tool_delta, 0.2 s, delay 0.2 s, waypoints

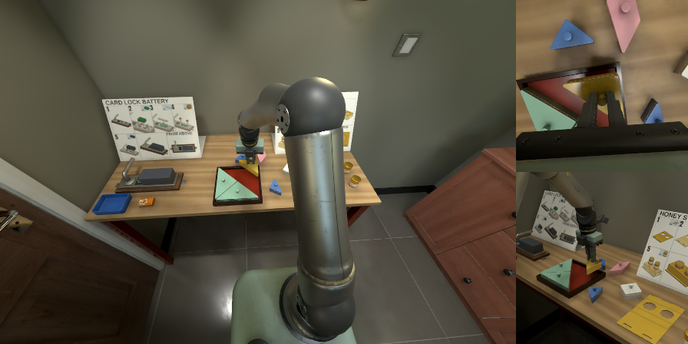R -32 556 548, 0 100 9, 100 0 -2, 14. Camera 651, 0 75 66, 100 0 0

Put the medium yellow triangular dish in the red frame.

R500500500500500500486
